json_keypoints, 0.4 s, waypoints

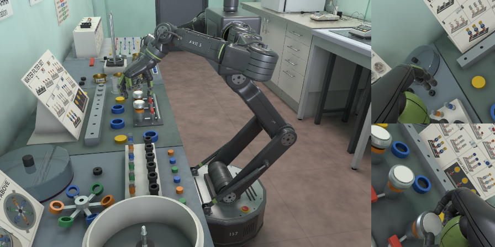R 436 -118 868, 2 -1 -100, 87 49 1, 21, tips 17 21 107, 17 71 108, 6 45 64, -10 43 57, -21 42 52. L 443 352 1015, 0 0 -100, -100 1 0, 62, tips 15 -8 124, 24 -85 126, 6 -86 125, -10 -40 66, -22 -39 59. Base. Camera 456 1321 1409, -16 -87 -47, -98 18 1
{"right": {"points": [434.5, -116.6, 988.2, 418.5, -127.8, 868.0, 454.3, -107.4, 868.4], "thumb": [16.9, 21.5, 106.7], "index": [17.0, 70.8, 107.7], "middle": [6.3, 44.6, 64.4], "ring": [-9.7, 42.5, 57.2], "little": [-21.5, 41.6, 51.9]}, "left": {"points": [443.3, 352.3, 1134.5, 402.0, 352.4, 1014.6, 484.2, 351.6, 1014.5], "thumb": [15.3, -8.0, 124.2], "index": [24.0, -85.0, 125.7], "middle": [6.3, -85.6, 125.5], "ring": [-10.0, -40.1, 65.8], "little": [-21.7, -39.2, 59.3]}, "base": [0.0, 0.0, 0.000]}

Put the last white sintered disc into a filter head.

{"right": {"points": [434.6, -116.6, 987.6, 415.5, -129.5, 867.4, 457.4, -105.7, 867.8], "thumb": [14.9, 16.4, 106.8], "index": [16.9, 76.9, 107.7], "middle": [6.3, 44.8, 65.1], "ring": [-9.8, 42.7, 57.1], "little": [-21.1, 41.7, 51.9]}, "left": {"points": [443.4, 352.3, 1134.4, 402.2, 352.5, 1014.4, 484.2, 351.6, 1014.3], "thumb": [15.4, -8.1, 124.2], "index": [24.0, -84.8, 125.7], "middle": [6.3, -85.4, 125.4], "ring": [-10.1, -40.1, 65.5], "little": [-20.9, -39.0, 58.5]}, "base": [0.1, -0.1, 0.000]}
